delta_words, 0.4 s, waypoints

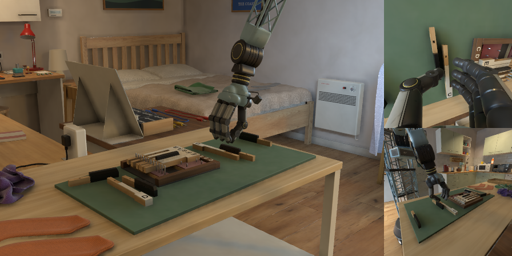R 117 392 1383, -23 95 -19, -76 -30 -58, 17, tips 0 -22 176, 30 19 178, 0 18 178, -30 19 178. Camera 473, 0 26 97, 100 0 0

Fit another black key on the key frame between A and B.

R right 19 down 8 away 8 tipnear 1 ccw 7 tipleft 1 open 1t500500500i500500500m500500500r500500500
